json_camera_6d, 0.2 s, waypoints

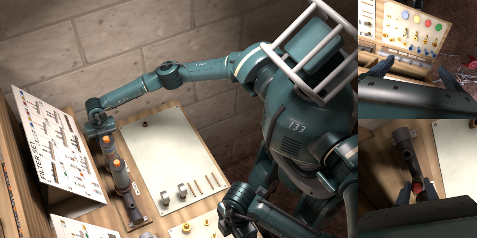R -293 90 1781, 5 62 78, 95 -28 16, 34. L 147 310 1174, 5 62 78, 48 67 -57, 110. Base. Camera 1530, -5 -62 -78
{"right": {"position": [-0.293, 0.090, 1.781], "rotation": [-0.315, -0.732, 0.604, 0.948, -0.278, 0.158], "gripper": 0.034}, "left": {"position": [0.147, 0.310, 1.174], "rotation": [0.875, -0.404, 0.266, 0.481, 0.670, -0.566], "gripper": 0.110}, "base": [0.000, 0.000, 0.000]}

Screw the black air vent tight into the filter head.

{"right": {"position": [-0.293, 0.090, 1.781], "rotation": [-0.723, -0.517, 0.458, 0.689, -0.589, 0.423], "gripper": 0.034}, "left": {"position": [0.146, 0.310, 1.174], "rotation": [0.875, -0.404, 0.266, 0.481, 0.670, -0.566], "gripper": 0.110}, "base": [0.000, 0.000, 0.000]}
